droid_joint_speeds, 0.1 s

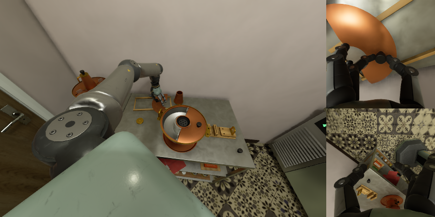R joints 120 58 -131 102 -72 12 -46, 506 -391 214, 0 0 -100, -100 6 0, 66, tips 0 -42 145, 23 103 129, 0 41 147, -23 102 130. L joints 84 45 -125 40 -58 27 16, 583 568 52, 0 -2 -100, -21 98 -2, 21, tips 0 20 144, 23 -77 145, 0 -18 146, -23 -78 145. Torso joints 805. Base. Head 43 49. Camera 113 53 729, 48 45 -75, 68 -73 0

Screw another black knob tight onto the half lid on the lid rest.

[0.00, 0.00, 0.00, 0.00, 0.00, 0.00, 0.00, 0.47, 0.000, 0.000, 0.000, 0.000, 0.000, 0.000, 0.000, 0.000, 0.000, 0.000, 0.000, 0.000, 0.12, 0.07, -0.22, 0.27, 0.22, -0.04, -0.79, 0.95, 0.000, 0.000, 0.000, 0.000, 0.000, 0.000, 0.000, 0.000, 0.000, 0.000, 0.000, 0.000, 0.000, 0.000, 0.000, 0.00, 0.00, 0.00]
